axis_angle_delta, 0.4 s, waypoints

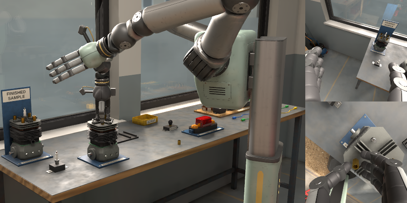R 573 16 203, 0 -1 -100, 42 -91 1, 19, tips 0 -19 144, 23 17 146, 0 18 147, -23 18 146. L 470 421 470, 86 -7 -50, -8 -100 0, 126, tips 0 76 145, 23 -74 147, 0 -74 147, -23 -74 147. Base. Camera -253 1536 661, 36 -91 -22, -93 -37 1

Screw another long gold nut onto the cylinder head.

right position: 0.0 0.1 0.0; rotation: 0.00 0.00 1.00 40.7; gripper: 0.8; thumb: 0.0 0.4 0.0; index: 0.0 -0.4 0.0; middle: 0.0 -0.7 0.0; ring: 0.0 -0.6 0.0
left position: 0.0 0.0 0.0; rotation: -0.72 -0.52 -0.46 0.1
base: 0.0 0.0 0.0
